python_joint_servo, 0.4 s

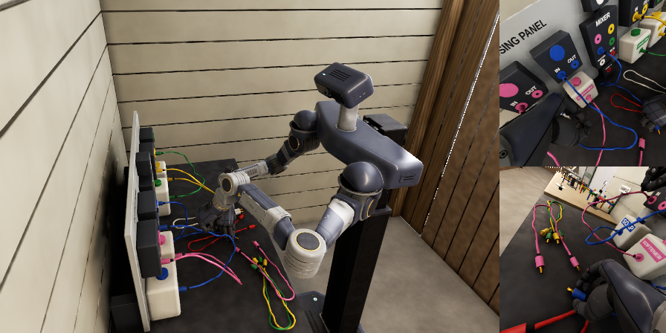R joints 73 42 -94 99 74 -68 -39, 396 -137 15, -13 11 -99, 45 89 4, 22, tips 16 28 124, 24 66 125, 7 65 125, -10 40 66, -21 40 59. L joints 33 91 -82 97 78 -73 56, 495 36 229, -22 -16 -96, -95 25 17, 0, tips 15 -42 124, 24 -50 125, 6 -51 125, -10 -42 61, -21 -40 55. Torso joints 600. Base. Camera 620 962 1014, -22 -83 -51, -97 25 2
right.servo_j([1.280, 0.737, -1.647, 1.730, 1.283, -1.185, -0.688])
right.gripper.move(0.022)
right.move_thumb(0.016, 0.028, 0.124)
right.move_index(0.024, 0.066, 0.125)
right.move_middle(0.007, 0.065, 0.125)
right.move_ring(-0.010, 0.040, 0.066)
right.move_little(-0.021, 0.040, 0.059)
left.servo_j([0.571, 1.593, -1.425, 1.691, 1.356, -1.268, 0.978])
left.gripper.move(0.000)
left.move_thumb(0.015, -0.042, 0.124)
left.move_index(0.024, -0.050, 0.125)
left.move_middle(0.006, -0.051, 0.125)
left.move_ring(-0.010, -0.042, 0.061)
left.move_little(-0.021, -0.040, 0.055)
torso.move(0.600)
base.move(0.000, 0.000, 0.000)

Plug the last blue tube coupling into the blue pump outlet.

right.servo_j([1.278, 0.735, -1.643, 1.725, 1.281, -1.181, -0.686])
right.gripper.move(0.021)
right.move_thumb(0.015, 0.030, 0.124)
right.move_index(0.024, 0.065, 0.125)
right.move_little(-0.021, 0.040, 0.058)
left.gripper.move(0.001)
left.move_thumb(0.015, -0.045, 0.123)
left.move_index(0.023, -0.049, 0.124)
left.move_middle(0.006, -0.049, 0.124)
left.move_ring(-0.011, -0.042, 0.061)
